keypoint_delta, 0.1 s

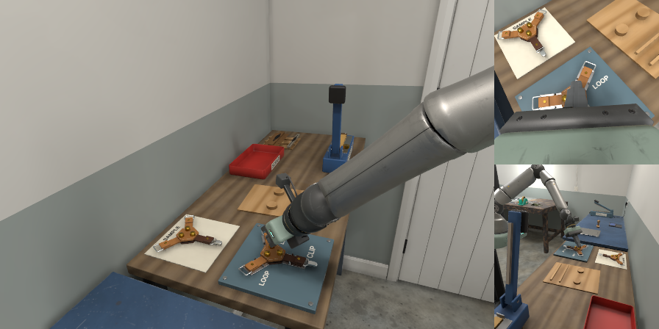R 37 460 585, -38 75 55, 82 0 57, 0. Base. Camera 516, -2 41 91, 100 5 0

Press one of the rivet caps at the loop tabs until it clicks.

R499502501497500497504500502 B500500500
